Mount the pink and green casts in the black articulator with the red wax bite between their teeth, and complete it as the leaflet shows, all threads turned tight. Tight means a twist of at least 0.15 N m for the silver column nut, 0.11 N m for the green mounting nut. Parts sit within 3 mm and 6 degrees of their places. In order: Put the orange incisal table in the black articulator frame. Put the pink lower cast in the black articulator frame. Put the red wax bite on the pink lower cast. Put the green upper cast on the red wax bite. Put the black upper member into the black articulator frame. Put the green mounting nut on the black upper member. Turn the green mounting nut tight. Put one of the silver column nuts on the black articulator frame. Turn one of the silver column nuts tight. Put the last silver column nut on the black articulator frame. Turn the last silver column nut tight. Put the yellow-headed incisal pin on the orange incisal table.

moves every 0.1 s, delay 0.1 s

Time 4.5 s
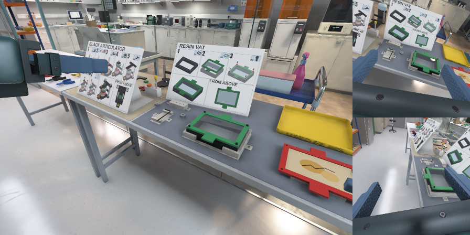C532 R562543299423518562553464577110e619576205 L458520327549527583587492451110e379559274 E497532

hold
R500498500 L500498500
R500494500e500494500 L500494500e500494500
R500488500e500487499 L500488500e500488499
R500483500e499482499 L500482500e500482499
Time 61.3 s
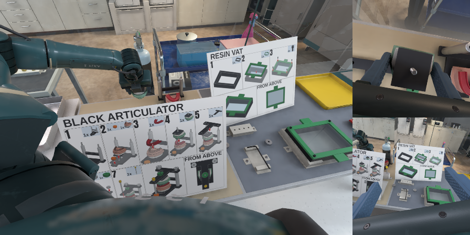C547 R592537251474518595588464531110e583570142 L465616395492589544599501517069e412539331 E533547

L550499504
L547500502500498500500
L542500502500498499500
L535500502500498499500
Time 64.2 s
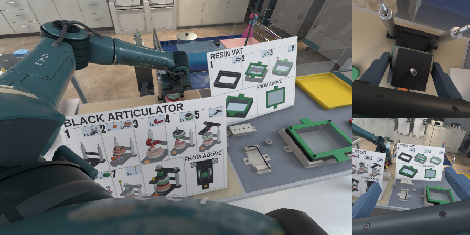C547 R592537251474518595588464531110e583570142 L495620398489589544597500523081e439542343 E533547

hold
hold
L499499500
L499498500
L500498500
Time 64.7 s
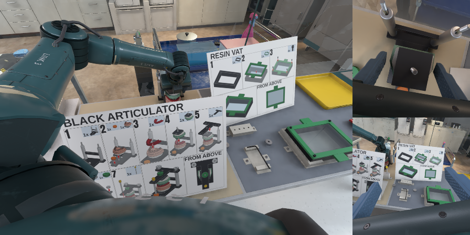C547 R592537251474518595588464531110e583570142 L495620398489589544597500523082e438542342 E533547

hold
hold
L500489500
L500478500500500500476
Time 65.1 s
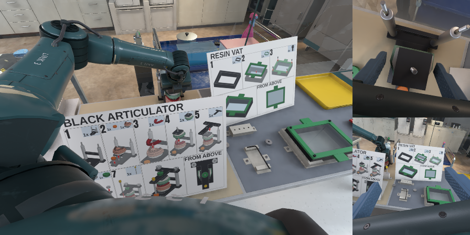C547 R592537251474518595588465531110e583570142 L495618398489589544597500523082e438541342 E533547

L500467500
L498463498
L484467492
L468477485
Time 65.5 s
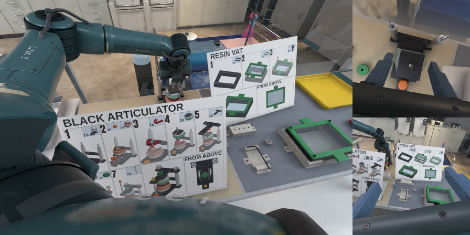C547 R592537251474518595588465531110e582570142 L492604396489589544597500523058e432536341 E533547

L457489481500500500500
L454497479
L453500478500501500500
L453501477
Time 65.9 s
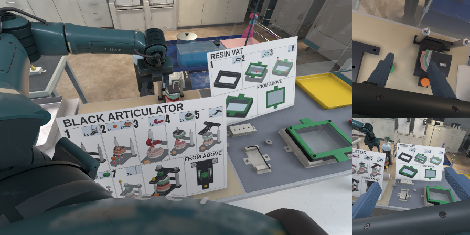C547 R592537251474518595588465531110e583570142 L473601387490589544597500522058e412536332 E533547

L454505477
L455510478500501501500
L457517480
L461525482
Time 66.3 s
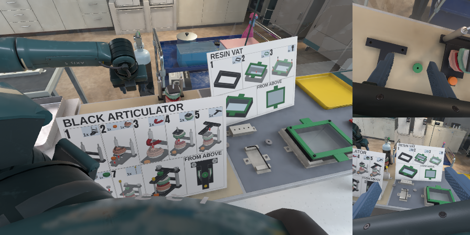C547 R592537251474518595588465531110e583570142 L454605378490589545598500521058e395538317 E533547

L468534485
L477540489500501500500
L486539494
L492534496
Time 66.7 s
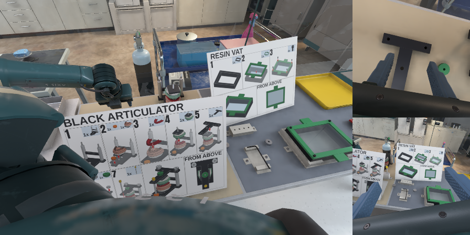C547 R592537251474518595588464531110e583570142 L443620372491589545598500520058e391540311 E533547

L496527498
L499520499
L500510500
hold
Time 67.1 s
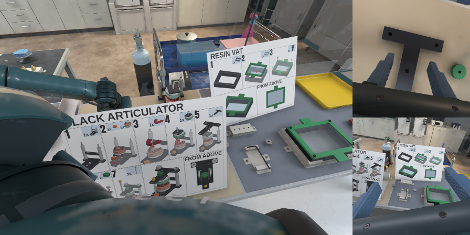C547 R592537251474518595588465531110e583570142 L442629372491589545598500520058e393541314 E533547

L500500500
hold
L500501500
L499507501500501500500
L499514502
L499516503
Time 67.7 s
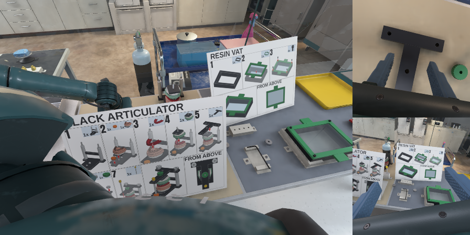C547 R592537251474518595588465531110e583570142 L442631372491589545598500519058e394541315 E533547

L499515502
L499512502
L500508501
L500504500
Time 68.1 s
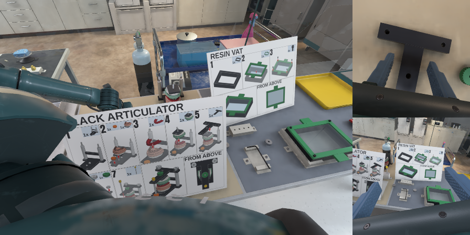C547 R592537251474518595588465531110e583570142 L442637373491589545598500519058e396543318 E533547

L500501500
hold
L500500500500500500460
L500500500500500500460
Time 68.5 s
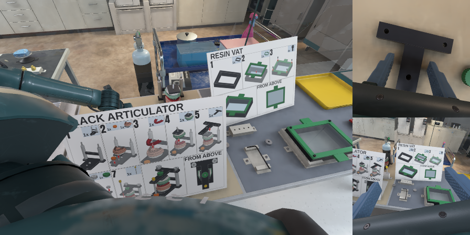C547 R592537251474518595588464531110e583570142 L442638373491589545598500519056e396543318 E533547

L500500500500500500460
L500500500500500500460
L500500500500500500462
hold
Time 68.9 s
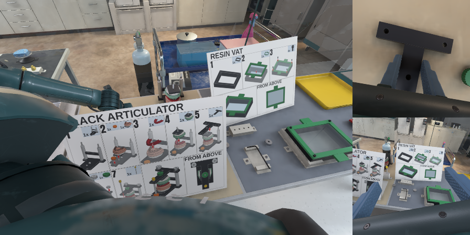C547 R592537251474518595588465531110e583570142 L442638373491589545598500519034e396543318 E533547

hold
hold
L501489498
L502477496
L506465496
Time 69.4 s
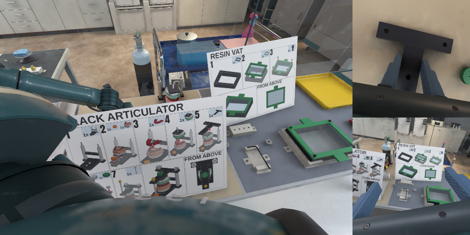C547 R592537251474518595588465531110e583570142 L442633372491589544598500519033e394542315 E533547

L510458497
L519455503
L527456509
L534462516500499500500
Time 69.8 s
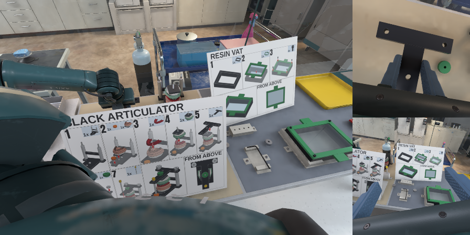C547 R592537251474518595588464531110e583570142 L450615373491589545598500519033e393540314 E533547

L538469521
L542476525
L543481528e536495533
L543485529e540494531
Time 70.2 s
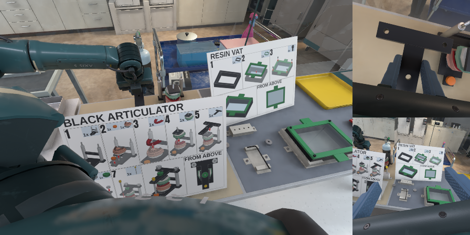C547 R592537251474518595588464531110e583570142 L467604384491589544598500520033e406539327 E533547

L543488530e542495528
L541493528500499499500e542498524
L537495526e539499519
L530497522501500500500e534500514
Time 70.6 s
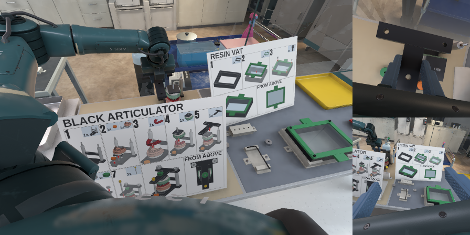C547 R592537251474518595588465531110e583570142 L484601396490589544598500521033e424537338 E533547

L525497519
L519498515
L514499510
L507499505
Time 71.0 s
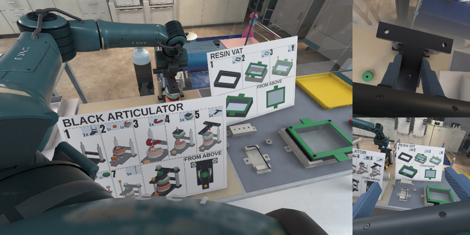C547 R592537251474518595588465531110e583570142 L493600403490589544598500521033e434538341 E533547

hold
hold
hold
L500501499
L500503498
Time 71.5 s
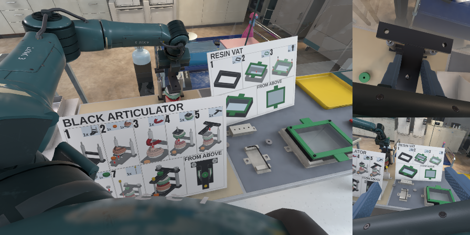C547 R592537251474518595588465531110e583570142 L493600403490589545598500521033e435538342 E533547

L501504497
L501504497500499500500
L501505497
L501505497
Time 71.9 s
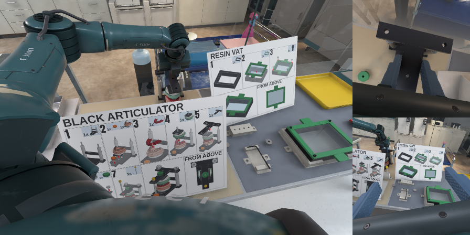C547 R592537251474518595588465531110e583570142 L494602402490589545598500522033e435539342 E533547

L501504497
L501504498
L500504499
L500504500
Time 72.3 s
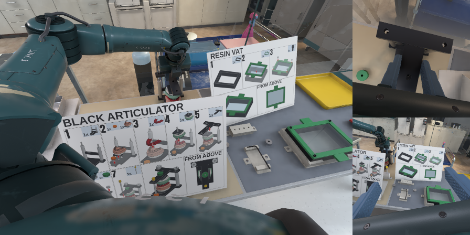C547 R592537251474518595588465531110e583570142 L494605402490589545598500522033e435539342 E533547

L500504500
L500504500
L500504500
L500504500
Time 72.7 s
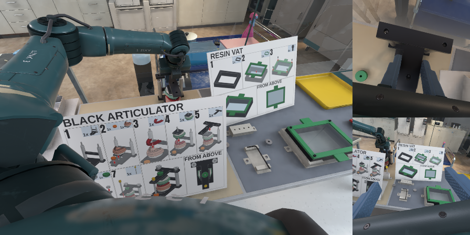C547 R592537251474518595588465531110e583570142 L494607402490589544598500522033e435540342 E533547

L500504500
L500504500
L500504500
L500504500
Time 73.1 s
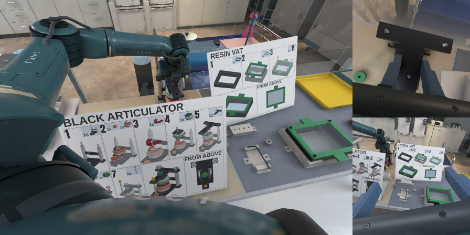C547 R592537251474518595588465531110e583570142 L494609402490589544598500522033e436541342 E533547

L500504499
L500504499
L500504500
L500504500
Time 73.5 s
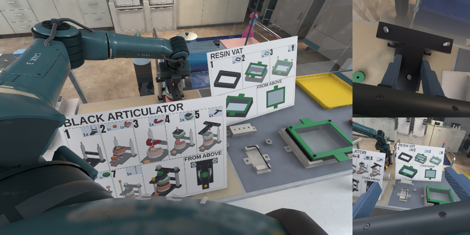C547 R592537251474518595588465531110e583570142 L494611402490589545598500522033e436542342 E533547

L500504500
L500506500
L500500500
hold
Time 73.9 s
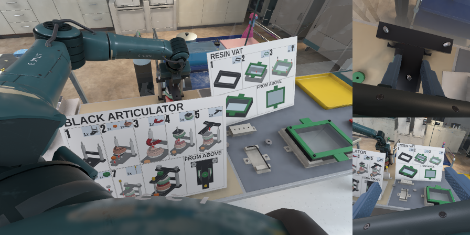C547 R592537251474518595588464531110e583570142 L494611402490589545598500522033e436542342 E533547

hold
hold
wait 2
L500501500499500499513
hold
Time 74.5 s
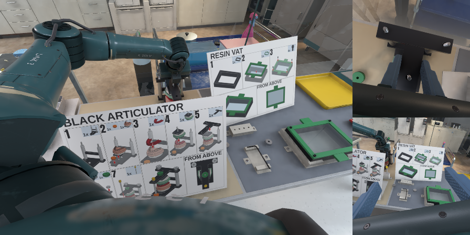C547 R592537251474518595588465531110e583570142 L494611402490589545598500522033e436542342 E533547

hold
L500500500500500500500
L500499500
L500498500
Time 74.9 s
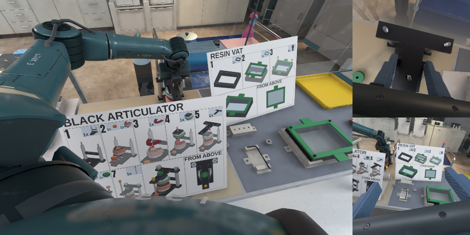C547 R592537251474518595588464531110e583570142 L494611402490589544598500522046e436542342 E533547

L500497500
hold
hold
L500498500500500500505
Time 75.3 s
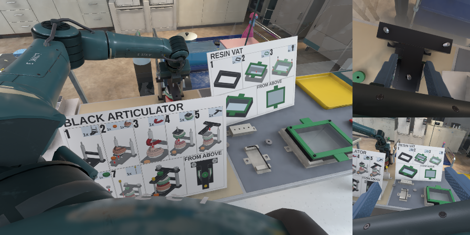C547 R592537251474518595588464531110e583570142 L494610402490589544598500522046e436542342 E533547

L500490500
L498482498
L490479491497497500500
L480482484494493499500
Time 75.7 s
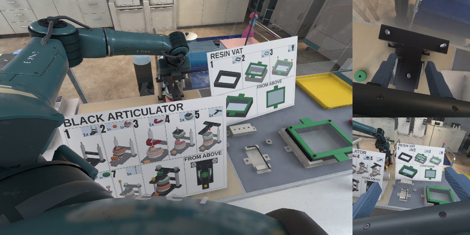C547 R592537251474518595588465531110e583570142 L493605401490589544597500522051e433539341 E533547

L471489477491490497500
L466497472490489496500
L466504471489488496500
L469511473489487496500
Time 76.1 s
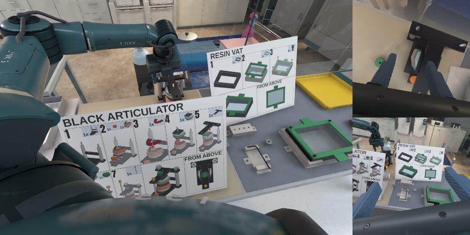C547 R592537251474518595588465531110e583570142 L481601390489595530593499536051e420539336 E533547

L474520477489487496500
L479529481489488495500
L485535486490488494500
L490538490491488494500e497506498
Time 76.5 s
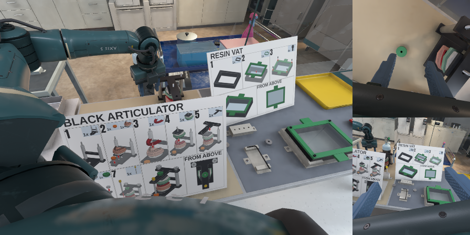C547 R592537251474518595588464531110e583570142 L470611381492599513585500553051e413542332 E533547

L495536493492490495500
L498532496494492496500
L499526497496494497500
L500518498498496497500
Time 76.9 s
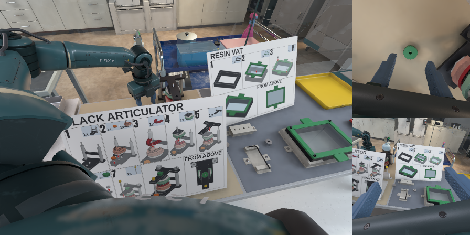C547 R592537251474518595588465531110e583570142 L468626378498600502576500565051e414545333 E533547

L501509499
hold
hold
hold
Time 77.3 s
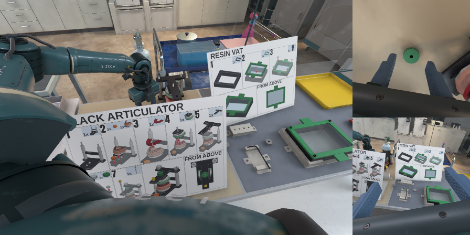C547 R592537251474518595588465531110e583570142 L468629378500600501574499567051e415546333 E533547

L500508500499500500500
L500515500
L500518500
L500515500
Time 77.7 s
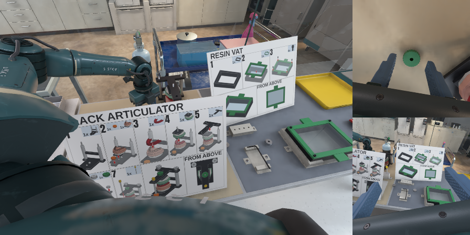C547 R592537251474518595588465531110e583570142 L468634378500600500574500567051e416548334 E533547

L500512500
L500508500
L500505500
hold
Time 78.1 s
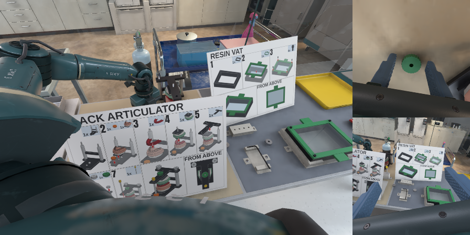C547 R592537251474518595588465531110e583570142 L468638378500600500574500567051e418549334 E533547

L500500500
L500499500500500500460
L500499500500500500460
L500500500500500500460
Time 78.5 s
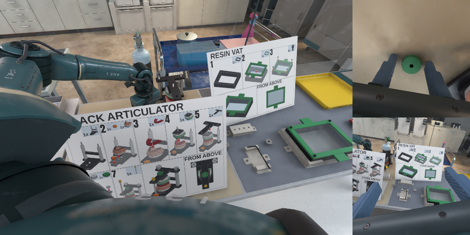C547 R592537251474518595588465531110e583570142 L468638378500600500574500567040e417549334 E533547

L500500500500500500460
hold
hold
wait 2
L500491500
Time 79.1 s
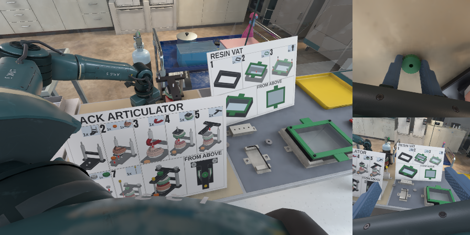C547 R592537251474518595588465531110e583570142 L468638378500600500574500567030e417549334 E533547

L500480500
L501469501
L503463502
L506458504
